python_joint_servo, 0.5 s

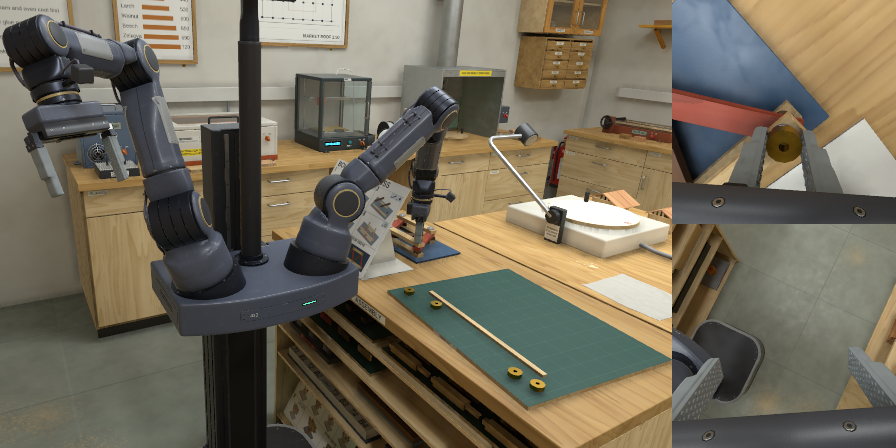R joints 25 -25 -7 95 2 89 -66, 255 -389 441, 35 20 -91, 50 -86 0, 110. L joints 75 30 -47 100 43 48 -99, -75 597 73, 1 0 -100, 68 -73 1, 29. Torso joints 587. Base. Camera 1159 -488 675, -80 50 -33, 51 86 4
right.servo_j([0.441, -0.437, -0.125, 1.650, 0.033, 1.553, -1.151])
right.gripper.move(0.110)
left.servo_j([1.313, 0.517, -0.829, 1.748, 0.754, 0.833, -1.734])
left.gripper.move(0.029)
torso.move(0.587)
base.move(0.000, 0.000, 0.000)

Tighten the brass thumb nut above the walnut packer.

left.servo_j([1.303, 0.515, -0.837, 1.754, 0.755, 0.825, -1.712])
left.gripper.move(0.044)
